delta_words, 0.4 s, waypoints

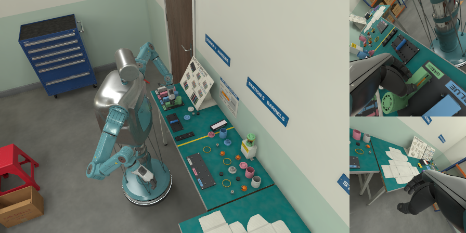R -224 1206 699, 1 100 0, 82 -1 -57, 38, tips 15 20 125, 21 73 125, 4 73 125. L -138 1481 1633, -5 98 18, -27 -18 94, 18, tips 15 -27 125, 21 -60 125, 4 -60 126. Base. Camera 1536, -5 71 70, 100 7 0

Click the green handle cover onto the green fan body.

R right 0 open 1t499499500m500500501 L left 3 down 2 away 5 tipnear 4 tipright 1 close 15t503468488i499518492m500512495 B499500500
